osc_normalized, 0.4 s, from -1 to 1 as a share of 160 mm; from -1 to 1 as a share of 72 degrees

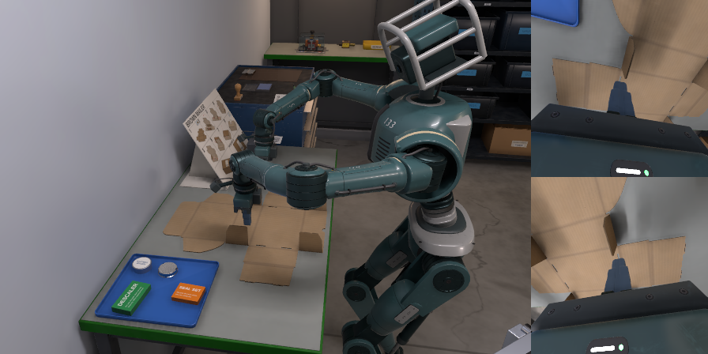R 506 -130 109, 1 13 -99, 0 -99 -13, 0. L 506 142 108, 0 -12 -99, 0 -99 12, 0. Base. Camera 251 1232 863, 16 -86 -48, -98 -17 -1

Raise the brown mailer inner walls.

[-0.256, -0.528, -0.110, -0.018, 0.000, -0.001, 1.00, -0.262, 0.523, -0.110, 0.020, 0.003, 0.001, 1.00, 0.000, 0.000, 0.000]
